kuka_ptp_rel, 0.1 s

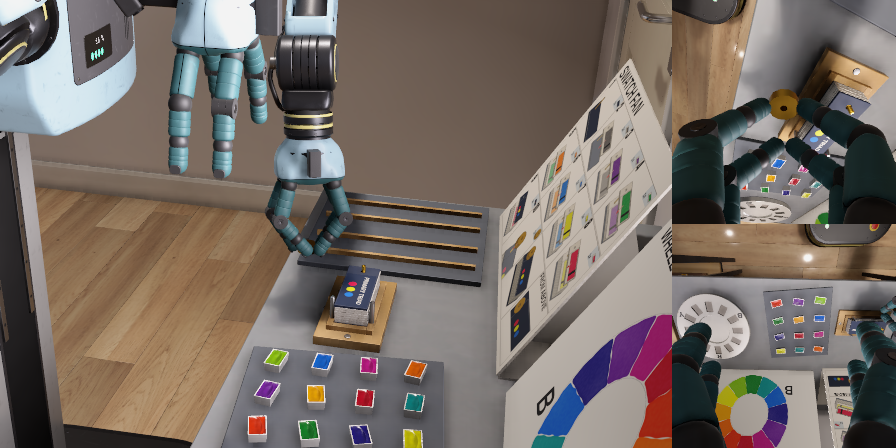R joints 137 79 -107 115 -69 112 129, 365 -348 320, 0 0 -100, 0 100 0, 112, tips 19 -66 131, 19 66 131, -19 66 131, -19 -66 131. L joints 114 -1 -124 97 -70 43 105, 401 -92 83, 7 -21 -97, 94 33 0, 19, tips 19 17 131, 19 -18 131, -19 -7 128, -19 9 128. Torso joints 637. Base. Camera 579 -1092 611, -13 89 -44, 99 16 3

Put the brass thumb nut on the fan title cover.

R: PTP_REL {A1 0.05, A2 -0.07, A3 0.05, A4 -0.07, A5 0.07, A6 0.07, A7 0.02}
L: PTP_REL {A1 1.26, A2 -1.90, A3 -1.84, A4 -2.35, A5 1.90, A6 0.24, A7 8.81}
L: GRIP(4.1)
L: SET_ring({ring_x 0.0, ring_y 1.5, ring_z 0.3})
